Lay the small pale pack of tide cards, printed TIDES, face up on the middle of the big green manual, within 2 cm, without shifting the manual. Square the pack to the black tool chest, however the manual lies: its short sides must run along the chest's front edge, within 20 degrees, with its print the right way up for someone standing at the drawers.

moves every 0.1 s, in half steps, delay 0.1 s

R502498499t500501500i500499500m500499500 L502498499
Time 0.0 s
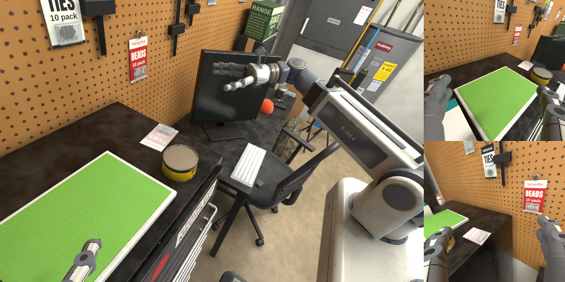C540 R522572410404519478479507598126t500425646i512574647m488574647e593563402 L462572270470532590594494533126t500575645i512426647m488426647e504556223

R496500497503496498500t500509500i500491500m500491500
R489506492507488496500t500512500i500488500m500488500
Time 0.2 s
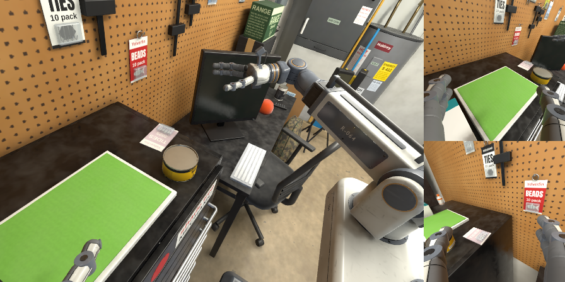C540 R522572410405520477478506597126t500427646i512571647m488571647e592563402 L463572270470532590594494533126t500575645i512426647m488426647e504556223

R479512487512480493500t500511500i500489500m500489500
R471516484515476489500t500508499i500490499m500490499
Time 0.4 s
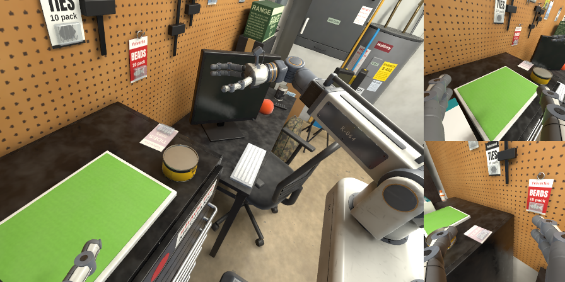C540 R520574409407523471471503596109t500436646i512562647m488562647e589563405 L462572270471532590594494533126t500575645i512426647m488426647e504556223

R467518482518474487500t500507500i500489500m500489500 L502498499
R468518479519472489500t500506500i500489500m500489500
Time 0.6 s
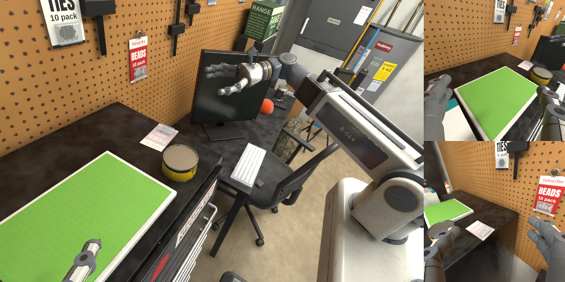C540 R516577407411530464462498592099t500440646i512557647m488557647e584561408 L462572270471532590594494533126t500575645i512426647m488426647e504556223

R468518479519472489500t500506500i500488500m500488500
R469518481518472487500t500507500i500496500m500496500
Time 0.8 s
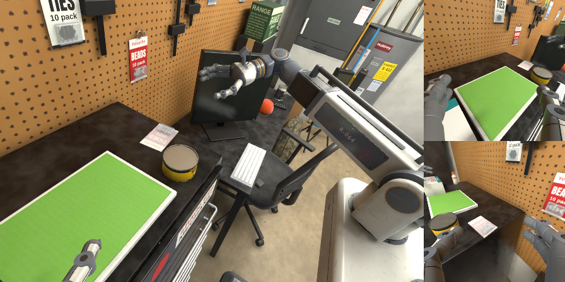C540 R513578405415534459454494589092t500443646i512552647m488552647e581561409 L462572270471532590594494533126t500575645i512426647m488426647e504556223

R468520479518472487500t500507500i500496500m500496500
R466520480516472488500t500508500i500497500m500497500
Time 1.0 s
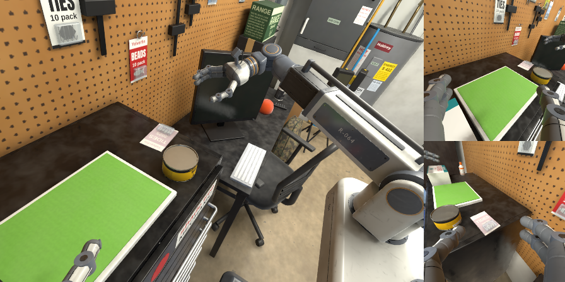C540 R510581402422541453445490583084t500447646i512548647m488548647e574559411 L462572270471532590594494533126t500575645i512426647m488426647e504556223

R466518480516472488500t500501500i500496500m500496500
R468518479519472489500t500512500i500486499m500486499
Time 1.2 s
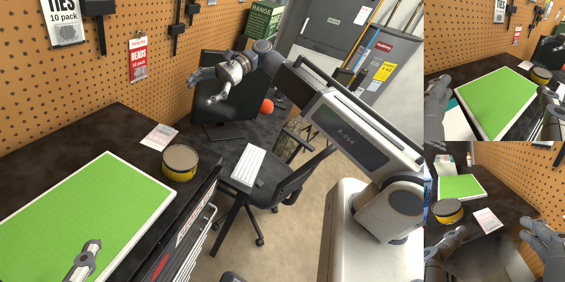C540 R505584400431549446434488574077t500451646i512546647m488546647e563557413 L462572270471532590594494533126t500575645i512426647m488426647e504556223

R468518479519472489500t500503500i500499500m500499500
R468518479518472487500t500508500i500495500m500495500
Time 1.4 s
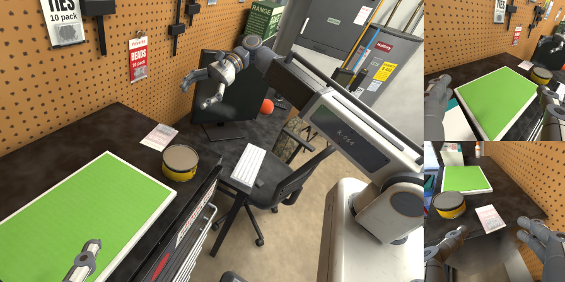C540 R502587397439556443426485565065t500456646i512539646m488539646e556556414 L462572270471532590594494533126t500575645i512426647m488426647e504556223

R466518480518472487500t500498499i500506500m500506500
R468518479519472489500
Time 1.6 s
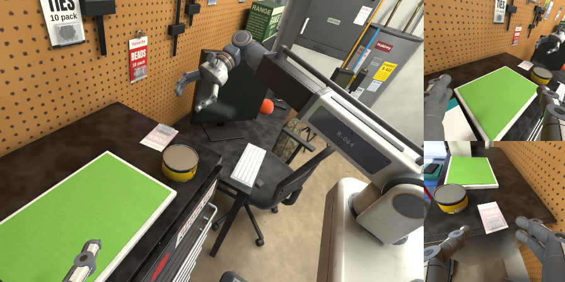C540 R499588396446561442420485558066t500457646i512540647m488540647e552555414 L462572270471532590594494533126t500575645i512426647m488426647e504556223

R467518477519472489500t500497500
R467516477518472487500
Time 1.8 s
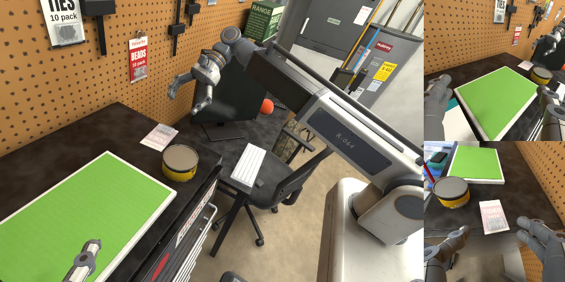C540 R495591393455567441414485548071t500455645i512543647m488543647e543553413 L462572270471532590594494533126t500575645i512426647m488426647e504556223

R468518479518474487500
R468518479517474490500
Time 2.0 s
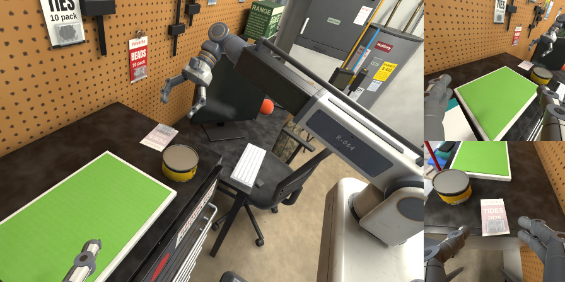C540 R491594390467574442407486535073t500454646i512544646m488544646e531552411 L462572270471532590594494533126t500575645i512426647m488426647e504556223

R470516480516476491500
R477512483514480492500
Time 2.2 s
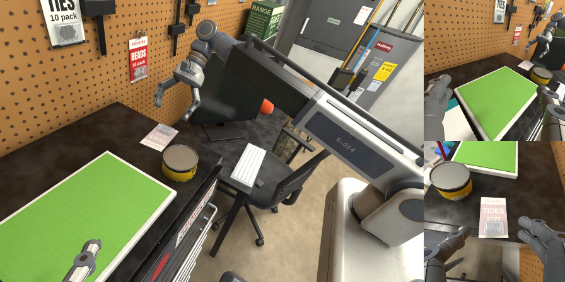C540 R488596388475579444404488525073t500454646i512544646m488544646e523551409 L462572270471532590594494533126t500575645i512426647m488426647e504556223

R487506489509488495500
hold
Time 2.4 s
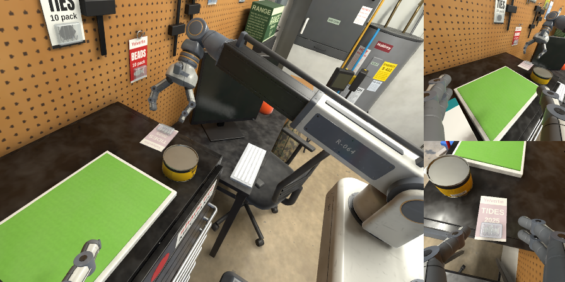C540 R486597387479581445403489520073t500454646i512544646m488544646e520551407 L462572270471532590594494533126t500575645i512426647m488426647e504556223

R502498499
hold
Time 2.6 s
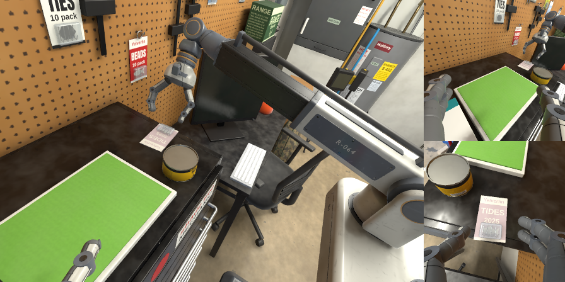C540 R486597387480582446402489519073t500454646i512544646m488544646e519551407 L462572270471532590594494533126t500575645i512426647m488426647e504556223

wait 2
R503496501
R504494500
hold
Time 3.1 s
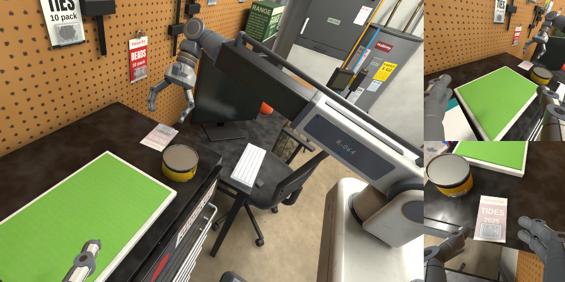C540 R486597387480581446403489520073t500454646i512544646m488544646e519551407 L462572270471532590594494533126t500575645i512426647m488426647e504556223

hold
R502502499i500499500m500499500
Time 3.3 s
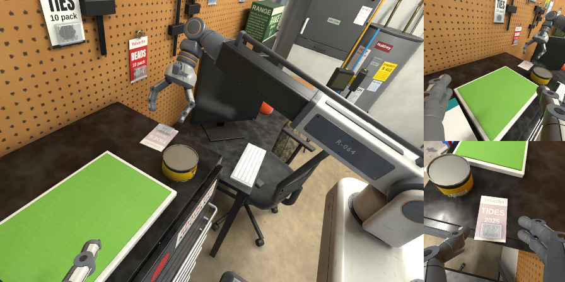C540 R486597387480581446403489520073t500454646i512544646m488544646e519550407 L462572270471532590594494533126t500575645i512426647m488426647e504556223

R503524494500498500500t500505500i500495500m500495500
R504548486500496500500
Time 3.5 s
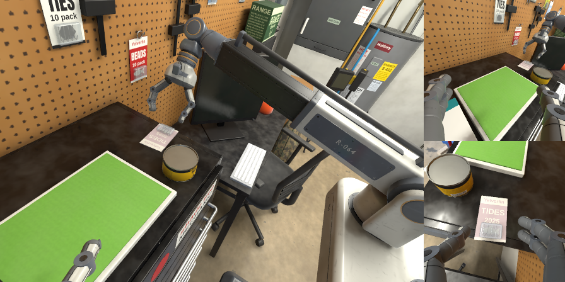C540 R486598387480581446403489519073t500454646i512544646m488544646e519552406 L462572270471532590594494533126t500575645i512426647m488426647e504556223

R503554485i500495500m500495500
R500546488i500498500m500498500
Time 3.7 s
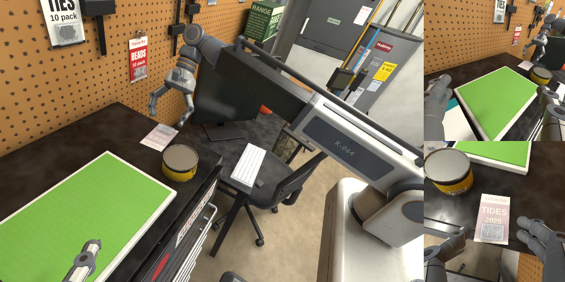C540 R486604385481581445402489518065t500458646i512541646m488541646e519558405 L462572270471532590594494533126t500575645i512426647m488426647e504556223

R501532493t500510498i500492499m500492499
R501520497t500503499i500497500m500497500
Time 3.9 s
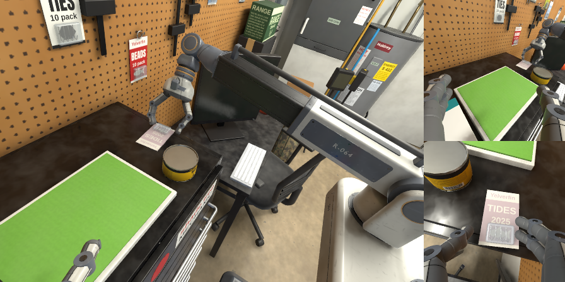C540 R486608384481581445402489518064t500459646i512539646m488541646e519561404 L462572270471532590594494533126t500575645i512426647m488426647e504556223

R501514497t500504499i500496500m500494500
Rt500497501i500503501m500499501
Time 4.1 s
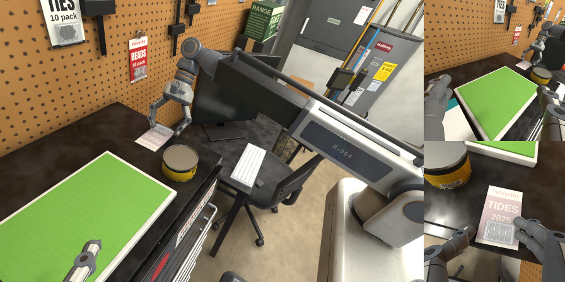C540 R486610384480581445402489518056t500464645i512536646m488539646e519561404 L463572270471532590594494533126t500575645i512426647m488426647e504556223

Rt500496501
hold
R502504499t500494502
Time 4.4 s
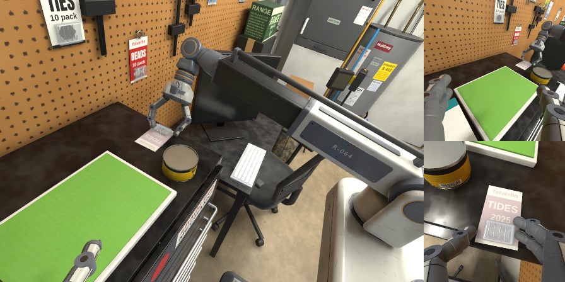C540 R486610384480581445402489518057t500463645i512537647m488539646e519561404 L463572270471532590594494533126t500575645i512426647m488426647e504557223

R502490499m500500502
R501474497t500494501
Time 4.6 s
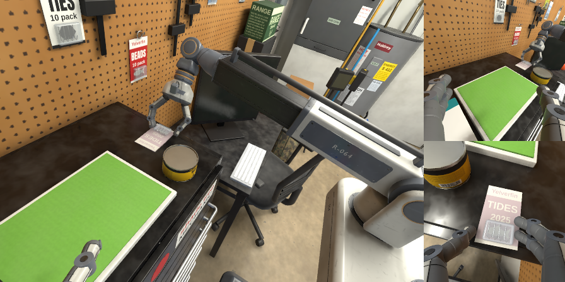C540 R486610384481581445402489518058t500463645i512538647m488538646e519561404 L463572270471532590594494533126t500575645i512426647m488426647e504557223

R493470495500508500500t500498500
R487482493500516500500t500501499m500499500
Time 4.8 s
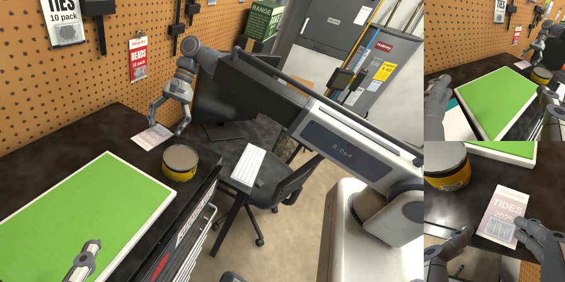C540 R485607384481581445402489519063t500458646i512538647m488539648e519558403 L462572270471532590594494533126t500575645i512426647m488426647e504556223

R490508494500512500500t500502499m500500499
R496524497
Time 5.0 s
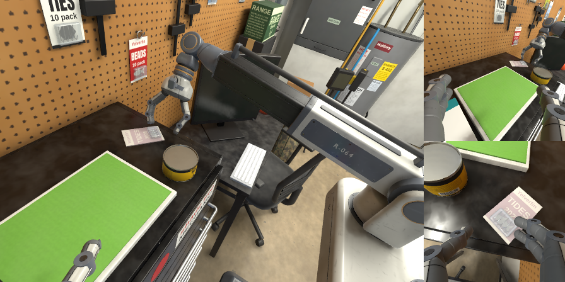C540 R484606383477582447404489525063t500459646i512538647m488539648e519559402 L462572270471532590594494533126t500575645i512426647m488426647e504556223

R500524500t500501500
R503514501
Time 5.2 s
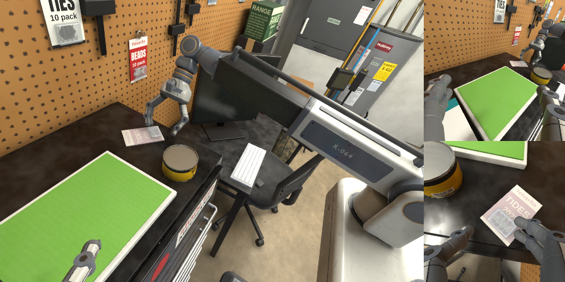C540 R483609383477582447404490525061t500460645i512538647m488538647e519561402 L462572270471532590594494533126t500575645i512426647m488426647e504556223

R504508500
R503508501
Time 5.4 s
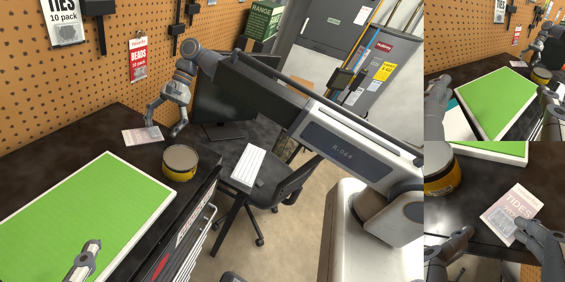C540 R483610383477581447404489525061t500460645i512538647m488539646e519561402 L463572270471532590594494533126t500575645i512426647m488426647e504556223

hold
hold
R501490502
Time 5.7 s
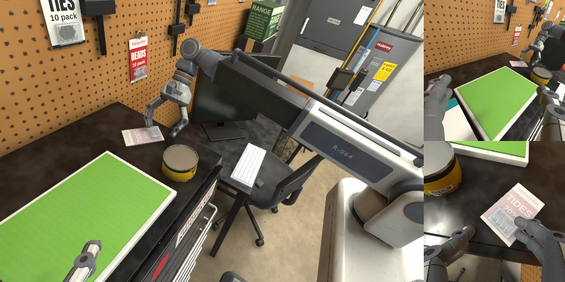C540 R483610383477581447404489525061t500461645i512538647m488540646e519561402 L463572270471532590594494533126t500575645i512426647m488426647e504557223

R500474500500502500500m500498500
R498468497500512500500m500499500
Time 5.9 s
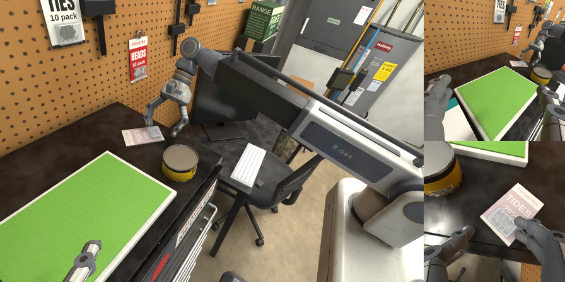C540 R483608383477582447404489526061t500460646i512538647m488539647e519561402 L462572270471532590594494533126t500575645i512426647m488426647e504557223

R496476493500524500500
R493486492500532500500
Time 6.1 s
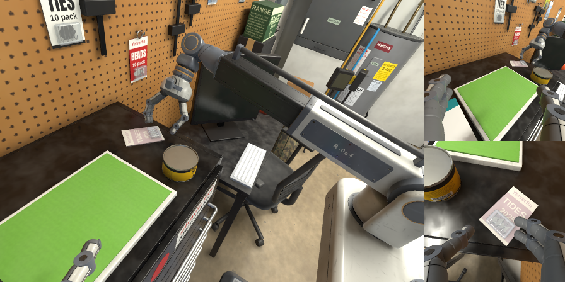C540 R482605382472582449407490534061t500460646i512538647m488539646e521557400 L462572270471532590594494533126t500575645i512426647m488426647e504556223

R493490492498536501500
R492492491498536501500
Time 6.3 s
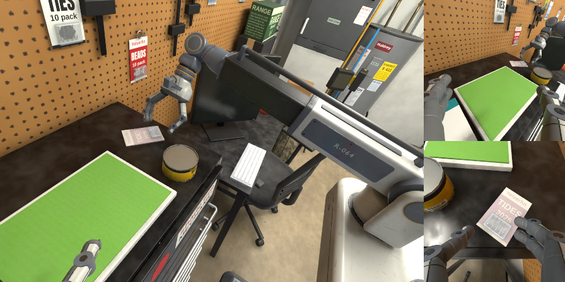C540 R481604382466582453412490546061t500460646i512538647m488539646e524557397 L462572270471532590594494533126t500575645i512426647m488426647e504556223

R492496491500536500500
R491498492501538502500
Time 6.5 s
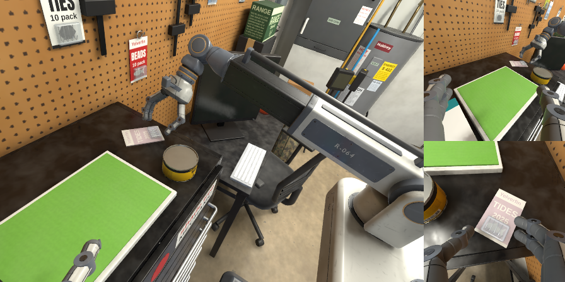C540 R480604381460582458419490558061t500460646i512538647m488539646e526557394 L462572270471532590594494533126t500575645i512426647m488426647e504556223

R491500492501538502500
R492504491500536500500
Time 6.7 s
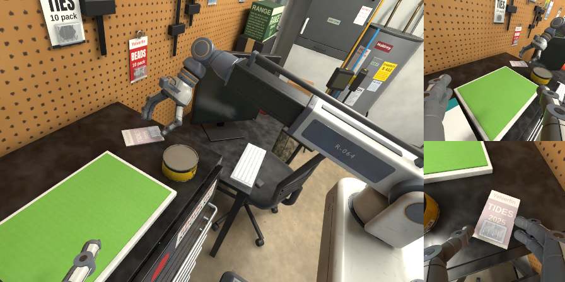C540 R478604380454582465428489569061t500460646i512538647m488539646e528557389 L462572270471532590594494533126t500575645i512426647m488426647e504556223

R493508492500534500500
R497518495500520500500
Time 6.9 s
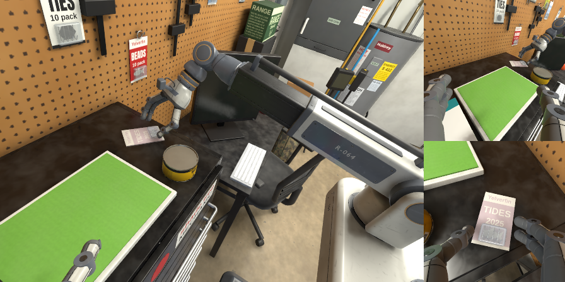C540 R477605379450582471438490578061t500460646i512538647m488539646e530558385 L462572270471532590594494533126t500575645i512426647m488426647e504556223

R499528498
R500524500
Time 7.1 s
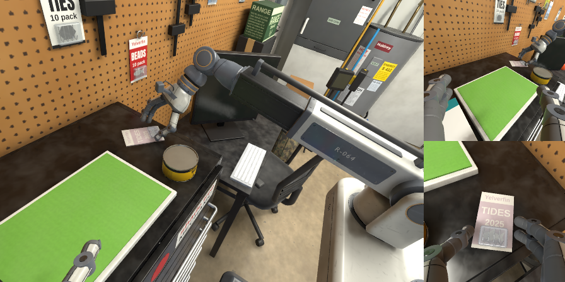C540 R477609379449582472440490579061t500460646i512538647m488539646e530561384 L462572270471532590594494533126t500575645i512426647m488426647e504556223

R503516501
hold
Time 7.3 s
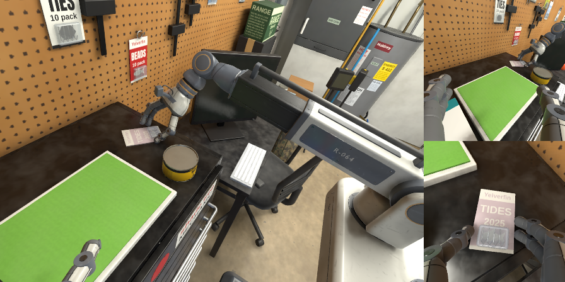C540 R477610379449582472440490579061t500460646i512538647m488539646e530562384 L462572270471532590594494533126t500575645i512426647m488426647e504556223

hold
L501498502
R501506502503500501500
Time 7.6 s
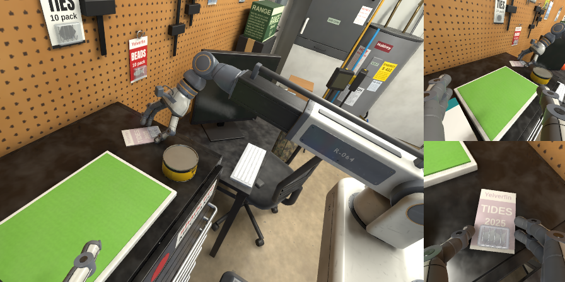C540 R477610379449581472440490580060t500461645i512538647m488539646e530562385 L463572270471532590594494533126t500575645i512426647m488426647e504556223

Rt500498500
Rt500504500i500496499m500496500
R503504501t500512500i500488499m500488500
R503500501i500488500m500488500
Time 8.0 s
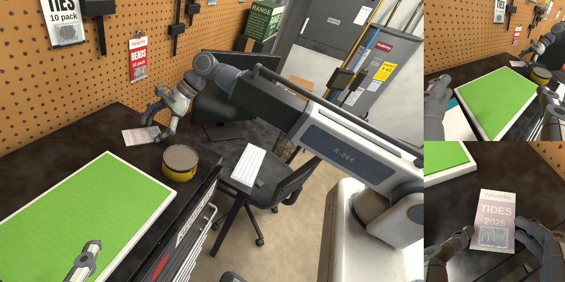C540 R477610379449581472440490580058t500461645i512537647m488537647e530562384 L463572270471532590594494533126t500575645i512426647m488426647e504556223

Rt500501500i500499500m500499500
Rt500504499i500499500m500496499
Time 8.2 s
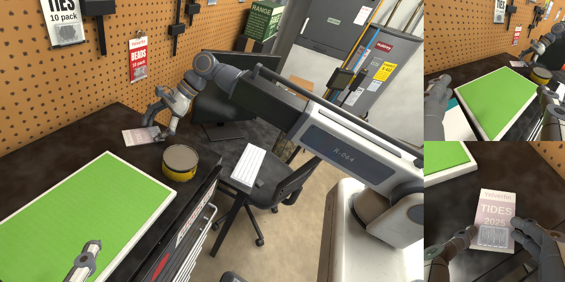C540 R477610379449582472440490580047t500467646i512530646m488533647e530562384 L463572270471532590594494533126t500575645i512426647m488426647e504556223

Rt500510497i500496498m500492498
Rt500514497i500491498m500489498
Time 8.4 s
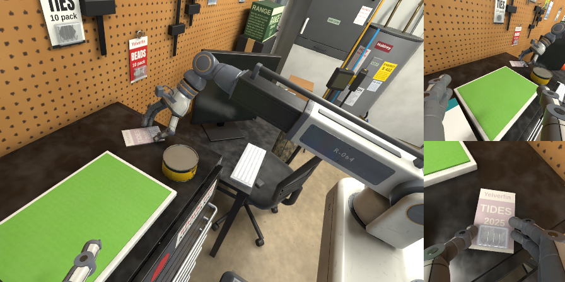C540 R477610379449582472440490580048t500466645i512531647m488533647e530562384 L462572270471532590594494533126t500575645i512426647m488426647e504556223

Rt500513497i500493498
hold
